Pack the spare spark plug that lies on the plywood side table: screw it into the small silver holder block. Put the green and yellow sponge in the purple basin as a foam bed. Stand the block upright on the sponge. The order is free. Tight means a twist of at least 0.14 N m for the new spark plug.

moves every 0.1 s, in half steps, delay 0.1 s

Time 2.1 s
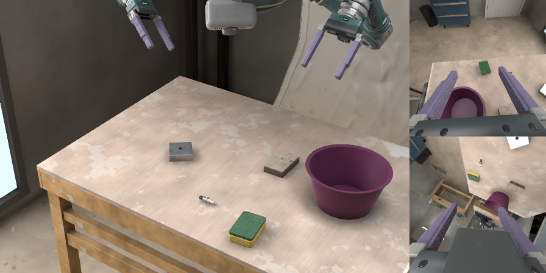C532 R469682660545559433558539572080e445679746 L567669596451563440420494559080e615672665

hold
R500502500 L500504500
R500512500e500512500 L500512500e500512500
R500524500e500524500 L500524500e500524498
R500534500e498536498 L500534500e500534498
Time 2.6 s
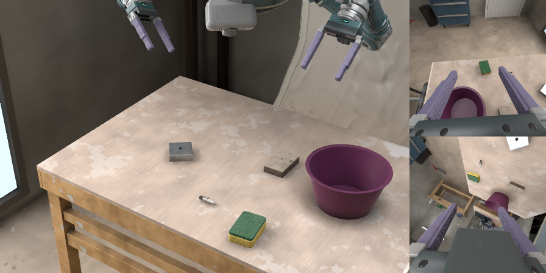C532 R469684660545559433558539572080e445680746 L567671596451563440420494559080e615673665

R500542500e500542500 L500542500e500542502
R500552500e504546504 L500552500e498548506
R500552500e504546504 L500552500e498548506
R500546500e502544502 L500546500e500544502
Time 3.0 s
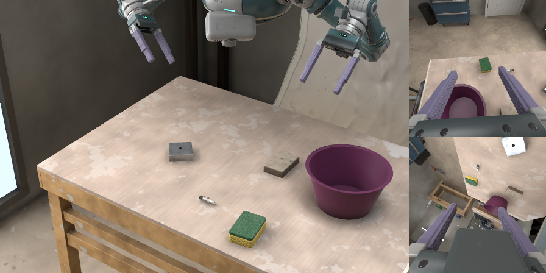C532 R469694660545559433558539572080e445688746 L567680596451563440420494559080e615682665

R500540500e500542500 L500540500e500542500
R500542500e500542500 L500542500e500542500
R500544500e500542500 L500544500e500544500
R500542500e498542500 L500540500e500542498
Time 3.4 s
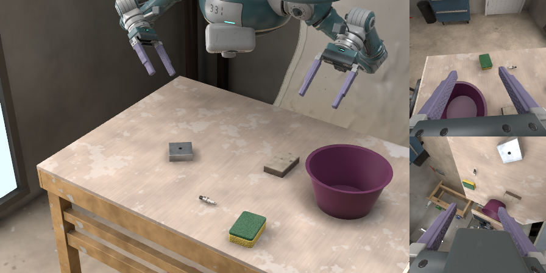C532 R470703660545559433558539572080e445698747 L567690596451563440420494559080e615691666

R500540500e498542500 L500540500e500542498
R500542500e500542500 L500542500e500542500
R500544500e500542500 L500544500e500542502
R500542500e500542500 L500542500e500540500
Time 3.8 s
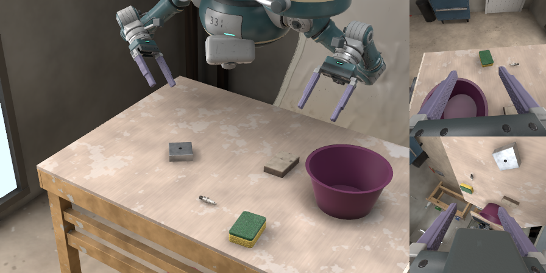C532 R470712660545559433558539572080e445707747 L567699596451563440420494559080e615701666

R500540500e500542500 L500540500e500540498
R500540500e500542500 L500540500e500540498
R500540500e500542500 L500540500e500542498
R500542500e500542500 L500542500e500542500
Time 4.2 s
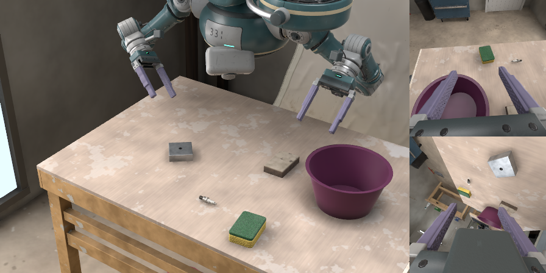C532 R470721660545559433558539572080e445716747 L567708596451563440420494559080e615709666

R500540500e500542500 L500540500e500540500
R500536500e498540498 L500536500e502538496
R500524500e494534494 L500524500e504530492
R500514500e494520496 L500514500e502518494
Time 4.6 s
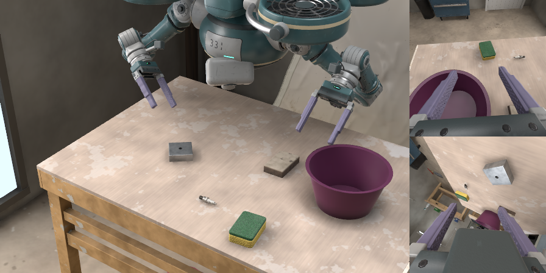C532 R470729660545559433558539572080e445724746 L567715596451563440420494559080e615718665

hold
hold
hold
hold
L498502498
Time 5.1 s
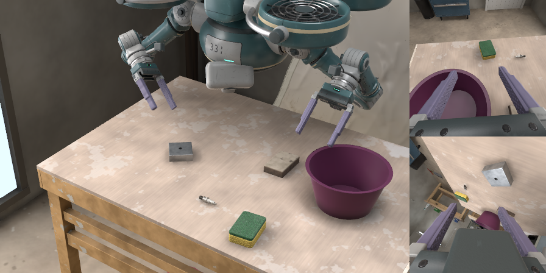C532 R470730660545559433558539572080e444727746 L567716596451562440420494559080e615720664

L489510489502500498500
L475520477504500498500
L456536459508498496500
L441546449510498495500
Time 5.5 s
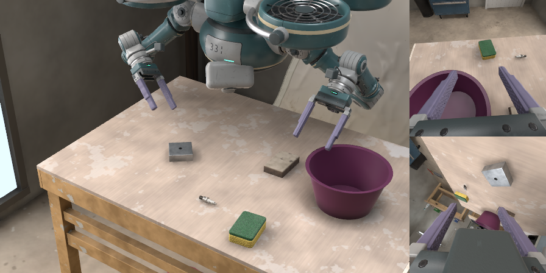C532 R470730660545559433558539572080e444727746 L565718593451564441420494559080e616719663

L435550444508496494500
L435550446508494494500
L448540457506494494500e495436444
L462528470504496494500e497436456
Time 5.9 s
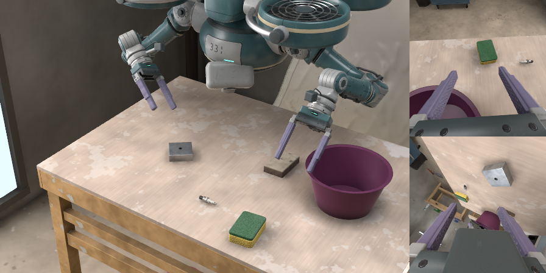C532 R470730660545559433558539572080e445727746 L552729582456570444418493556080e615710651

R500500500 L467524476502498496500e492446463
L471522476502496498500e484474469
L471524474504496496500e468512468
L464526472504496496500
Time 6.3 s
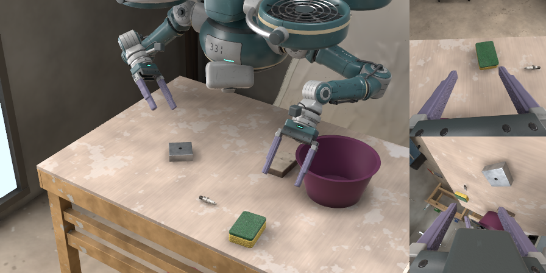C532 R470730660545559433558539572080e444727746 L545735576460573445416495554080e613699642

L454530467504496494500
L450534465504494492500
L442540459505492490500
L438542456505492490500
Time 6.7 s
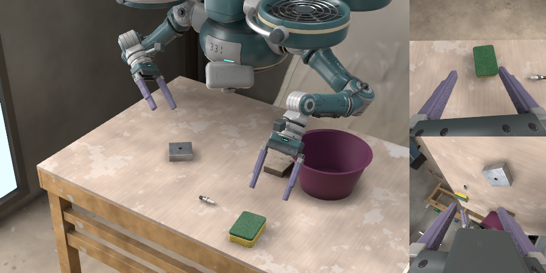C532 R469730660545559433558539572080e444727746 L536741570465577447414496551080e599709634

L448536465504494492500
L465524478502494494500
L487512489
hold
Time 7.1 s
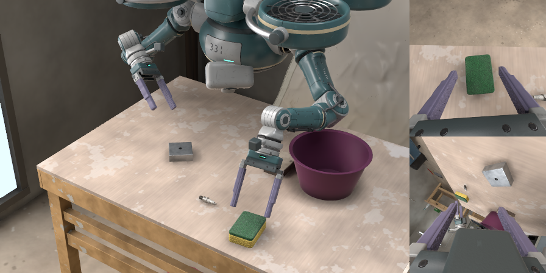C532 R469730660545559433558539572080e444727746 L525748562473581448411500546080e582714629

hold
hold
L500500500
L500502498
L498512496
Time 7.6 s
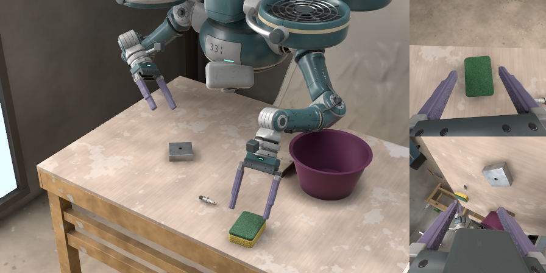C532 R469730660545559433558539572080e444727746 L525749562473581447411500546080e581714629

L496524492
L493540488
L493548484
L493544486
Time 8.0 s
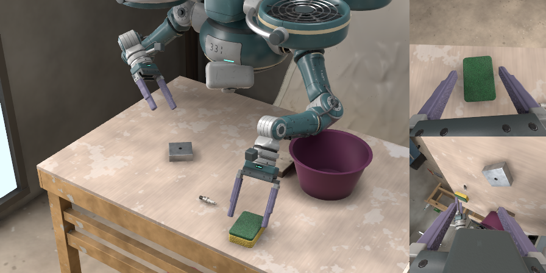C532 R470730660545559433558539572080e444727746 L524755560473581448411500546080e580715629

L495534490
L496524494
L500514498
hold
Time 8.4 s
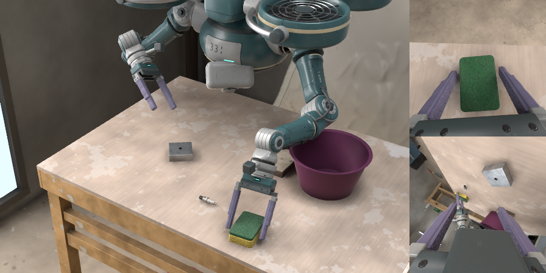C532 R469730660545559433558539572080e444727746 L523762558473581448411500546080e577717630

hold
hold
L500500498500500500497
hold
hold
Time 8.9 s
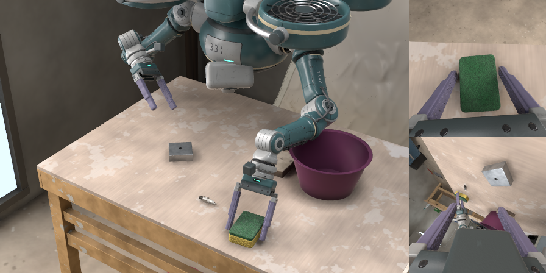C532 R469730660545559433558539572080e444727746 L523762558473581448411500546078e577717630

L500500500500500500497
hold
L500500500500500500497
hold
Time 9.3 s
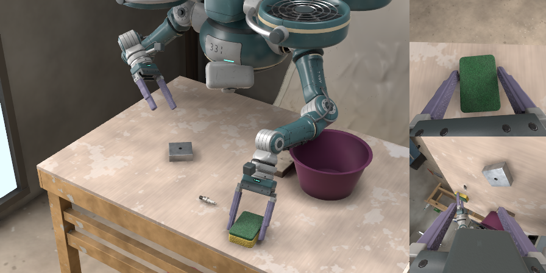C532 R469730660545559433558539572080e444727746 L523762558473581448411500546071e577717630

L500500500500500500497
hold
L500500500500500500497
hold
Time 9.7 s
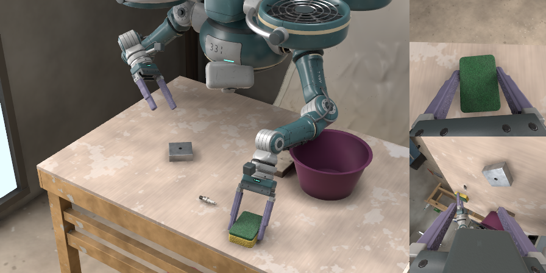C532 R469730660545559433558539572080e444727746 L523762558473581448411500546065e577717630

L500500500500500500497
hold
L500500500500500500497
hold
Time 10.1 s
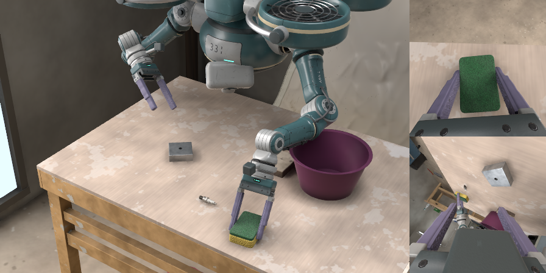C532 R469730660545559433558539572080e444727746 L523762558473581448411500546060e577717630

hold
L500496500500500500497
L500488502
L500478500
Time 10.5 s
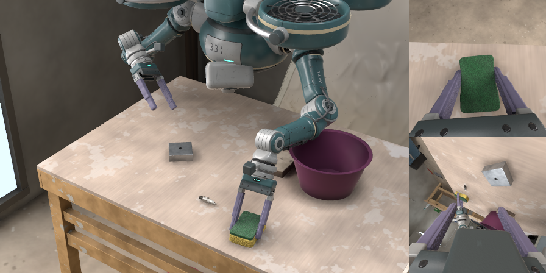C532 R469730660545559433558539572080e444727746 L523761558473581448411500546058e577717630

L500474500
L500476500
hold
L500496500
